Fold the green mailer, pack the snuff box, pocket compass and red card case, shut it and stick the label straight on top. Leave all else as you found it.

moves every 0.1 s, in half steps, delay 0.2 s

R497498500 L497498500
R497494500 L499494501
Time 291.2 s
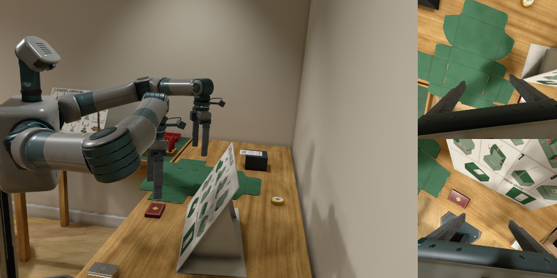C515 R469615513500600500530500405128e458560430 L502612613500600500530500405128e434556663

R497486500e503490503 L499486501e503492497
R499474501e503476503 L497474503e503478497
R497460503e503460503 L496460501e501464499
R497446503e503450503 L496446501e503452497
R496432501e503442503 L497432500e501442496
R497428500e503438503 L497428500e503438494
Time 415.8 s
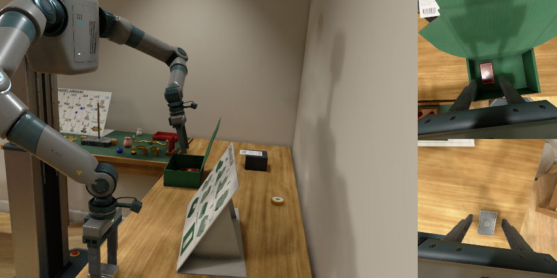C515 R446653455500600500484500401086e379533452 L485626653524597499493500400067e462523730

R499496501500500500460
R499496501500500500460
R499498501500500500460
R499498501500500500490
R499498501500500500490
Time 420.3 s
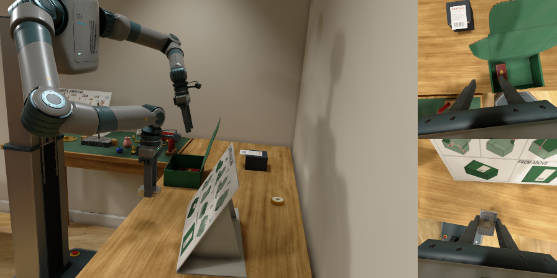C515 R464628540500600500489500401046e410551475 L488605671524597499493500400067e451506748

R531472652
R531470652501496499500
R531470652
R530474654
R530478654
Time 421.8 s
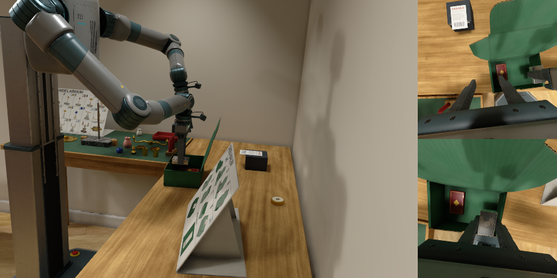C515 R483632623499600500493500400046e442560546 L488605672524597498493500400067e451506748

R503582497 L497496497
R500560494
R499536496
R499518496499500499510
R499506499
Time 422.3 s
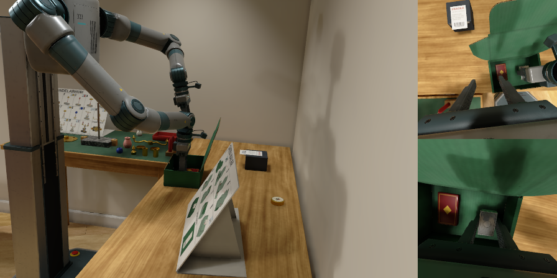C515 R484650624500600500493500400046e439564554 L488605671524597498493500400067e451506748

hold
hold
R497492497
R496464499
R496432499
R494406500
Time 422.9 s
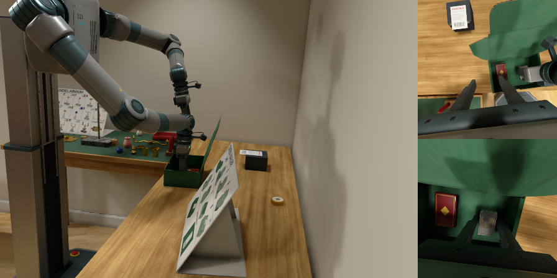C515 R484652624500600500493500400056e438565555 L488605671524597498493500400067e451506748

R491394497e526476473
R489392497e528472474
R487396499
R487424499
R493456499
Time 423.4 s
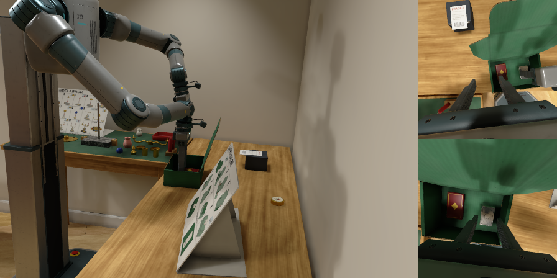C515 R483633624501600500493500400056e442561549 L488605671524597498493500400067e451506748

hold
hold
hold
hold
hold
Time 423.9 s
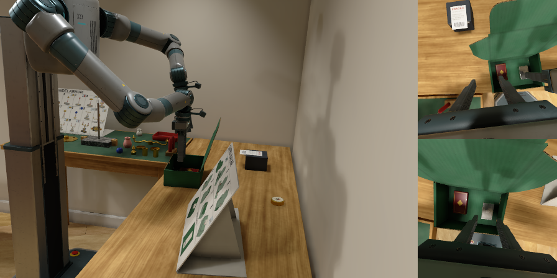C515 R482626624500600500493500400056e444559548 L488605672524597498493500400067e451506748

R497498497
R497498494 L499496496
hold
hold
L497498497
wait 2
R464476463500502500500 L485454510500496503527e492472511
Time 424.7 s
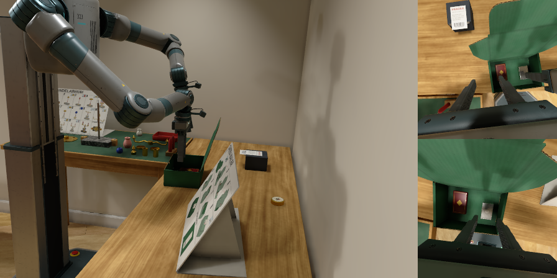C515 R482626623500600500493500400056e444559548 L488605671524597498493500400067e451506748

R431456425500504500500 L472408520500492508500
R402438392500508500500 L464370529500490511500
R390430380500508500500e480494359 L457358531500490514500
R386428379501508501500e499460352 L455356532500490514500
R386428379500508503500e514432350 L460362533500490514500
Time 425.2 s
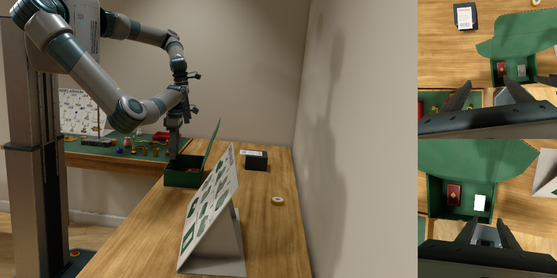C515 R470618610501600500490500401056e439562531 L484589675519598499498500400094e446497753

R384430378500508503500e507426357 L469400526
R390434383499508504500e502426368 L480442515502496507500
R416452414e498444407
R449472449
hold
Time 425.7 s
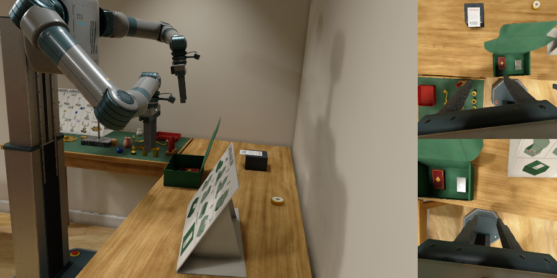C515 R451606590502600501485501401056e440552508 L478571680513599500503499400094e440490758

hold
hold
hold
B501500499
B507497494
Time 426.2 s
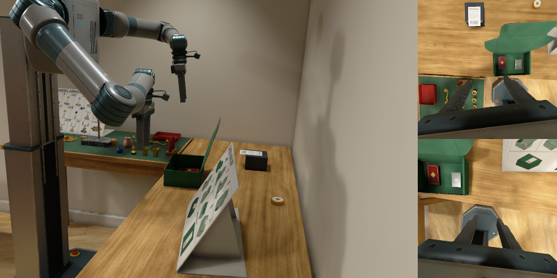C515 R447604586500600500484500401056e440547502 L478570680513599500503500400094e440489758

B519492484
B531487474
B540483466
B546481462
B546481462
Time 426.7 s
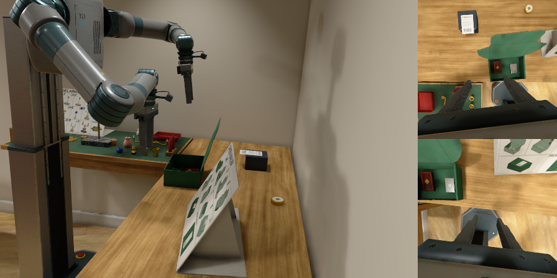C515 R453604576500600500479500402056e442547494 L490570668513599499497500400094e453489750

B541482466
B532486473
B520492482
hold
hold
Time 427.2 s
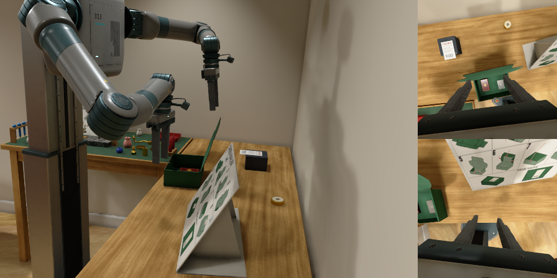C515 R469604550500600501467500406056e446547471 L516570637512599499485500401094e490489723

hold
hold
hold
hold
hold
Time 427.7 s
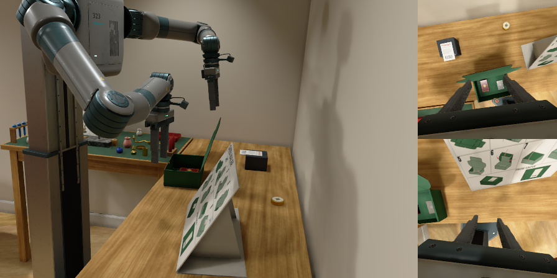C515 R468604550500600500466500406056e446547469 L516570637513599498484500401094e493489720

hold
hold
hold
hold
hold
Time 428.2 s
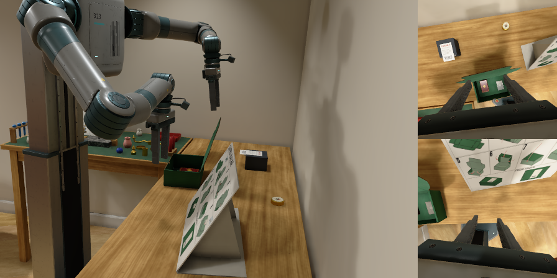C515 R468604550500600500466500406056e446547469 L516570637513599498484500401094e493489720

hold
L534502455500500497500
L575506414500500494500
L607510378500500492500
L620514363498500490500e605510368
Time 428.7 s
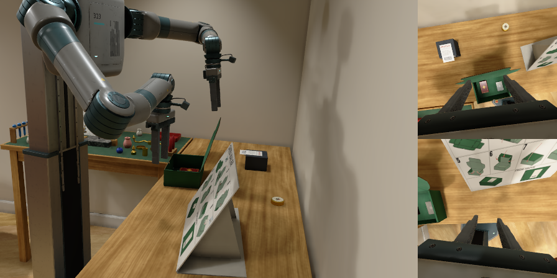C515 R468604550500600500466500406056e446547468 L519570634513599498484500401094e494490719

L623522363498500490500e595510364
L625530367497500489500
L626544380
L629560391498500490500
L632578403e547548376
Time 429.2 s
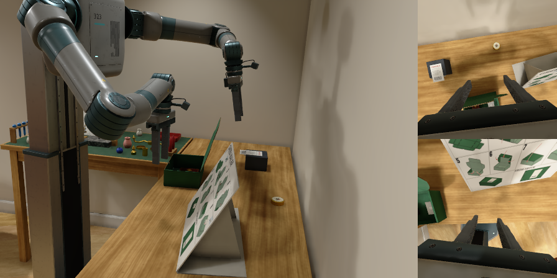C515 R469604549500600500466500406056e446548469 L543575608518598498484500401094e514492695

L633592414498500493500e539554376
L630604422498500493500e527560382
L625614431497502492500e519570382
L608630443e509582384
L587646456e499594385
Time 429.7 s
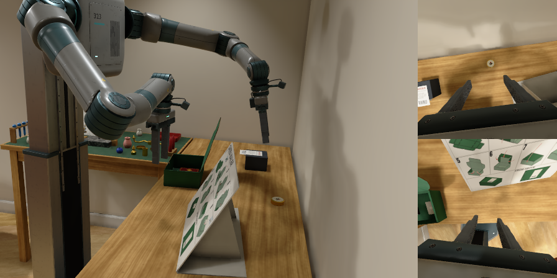C515 R469604550500600500466500406056e446547469 L570592590521598497484500401094e524501670

L555662472e487602401
L528664485e477604417
L508624497
hold
L499526504
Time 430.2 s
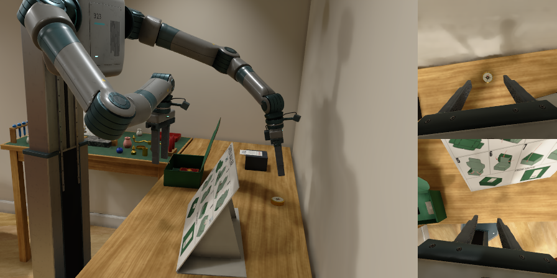C515 R468604549500600500466500406056e446547469 L584622582522597496484500401094e524518649

hold
hold
hold
hold
hold
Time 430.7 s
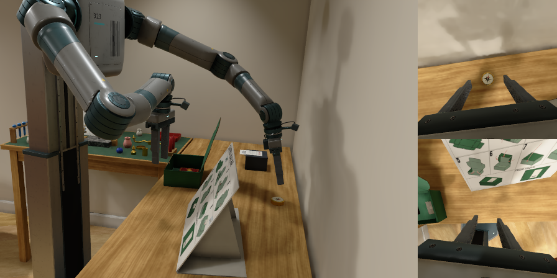C515 R468604549500600500466500406056e446547469 L584628582524597496483500401094e522524646

L499498501
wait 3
L497528500
L497560500
L496586501501498499500
L499590501
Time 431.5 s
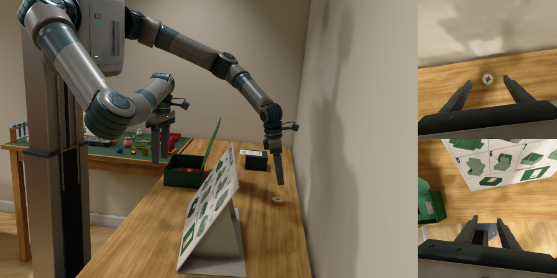C515 R468604549500600500466500406056e446547469 L584629582524597496484500401094e522524646

L499584501
L499572501
L497558500
L496546501
L496528501
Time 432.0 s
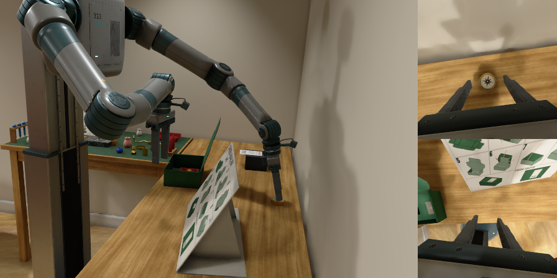C515 R468604549500600500466500406056e446547469 L584646583524597497484500401094e517536637

L497512500
hold
hold
hold
L497498500500500500460
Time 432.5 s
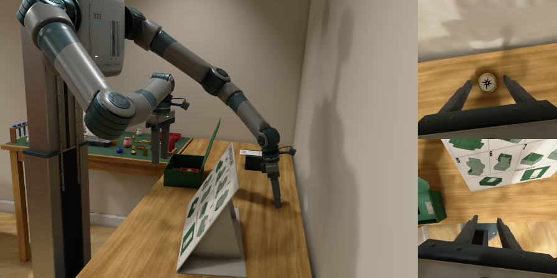C515 R468604549500600500466500406056e446547469 L584652583524597497484500401094e514540632

L497498500500500500460
L497498500500500500460
L496496501500500500460
L496496501500500500490
L496496501500500500490
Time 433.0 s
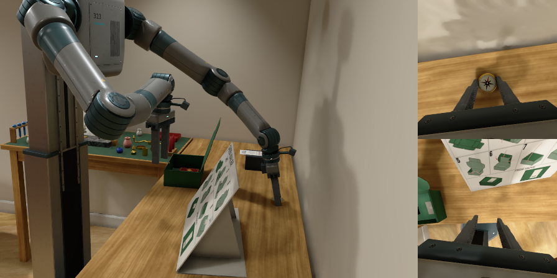C515 R468604549500600500466500406056e446547469 L584653583524597497484500401053e514540632

L497496500500500500490
hold
L497478500e507484504
L497446500e522460529
L497412500
L496394501
L494406503
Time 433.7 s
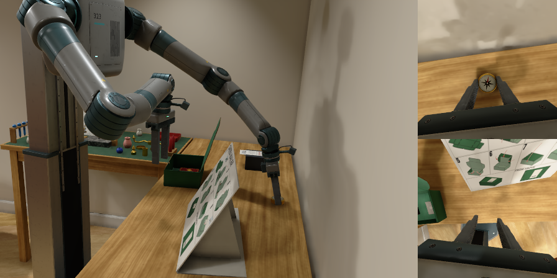C515 R468604549500600500466500406056e446547469 L584650582524597497484500401052e515538634

L494438503
L496468501
hold
hold
hold
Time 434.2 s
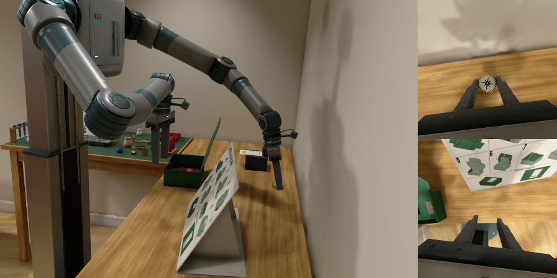C515 R468604550500600500466500406056e446548469 L584635583524597497484500401052e520528643

hold
L471462510499508499500
L444428518499516499500e513450579
L418396527500524500500e515430606
L400386529500530503500e509424609
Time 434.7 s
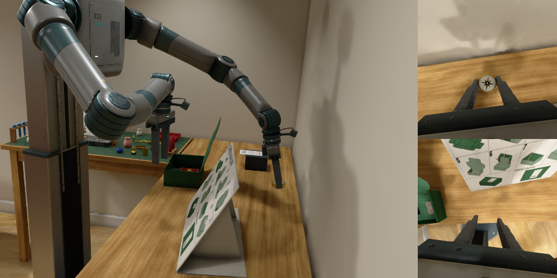C515 R469604549500600500466500406056e446548469 L582633583524597496483500402052e520527644

L390384528500532503500e503426603
L383386523500534503500e498430595
L376392517501534501500e495436581
L369400510501536501500e491446569
L361410503501540501500e491454555
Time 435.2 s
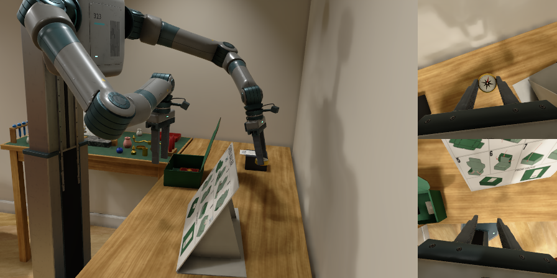C515 R468604550500600500466500406056e446547469 L563611588524597491463500407052e522513667

L353422497500542503500e492462543
L348440490500546503500e495472528
L341460483500550503500e497486511
L338488481501554501500e500506494
L338512478501556501500e502522483
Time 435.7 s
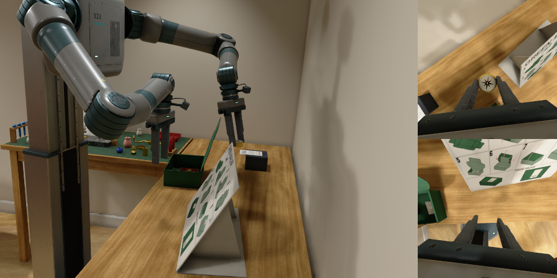C515 R468604550500600500466500406056e446548469 L536595588520597485439500421052e520504679

L343544485501558501500e500542480
L354566496501560501500e495552485
L369584518499560501500e484558502
L385596542499558501500e476556525
L404596574499554501500
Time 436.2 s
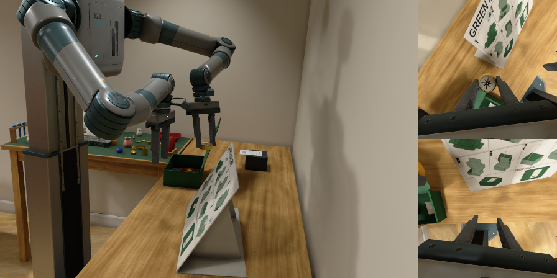C515 R468604549500600500466500406056e446547469 L504603586512597479411501454052e520511677

L423588601500550500500
L440574623500544500500
L452558637500540500500
L462542646500534500500e425478627
L468528652500530500500e409468638
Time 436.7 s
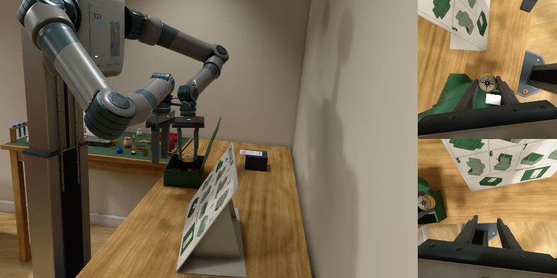C515 R468604550500600500466500406056e446547469 L490619602505597476401501484052e513517688

L476528652501526501500e401470632
L484538643501524501500e406474612
L496570608e435504565
L510602565501510499500
L516616527
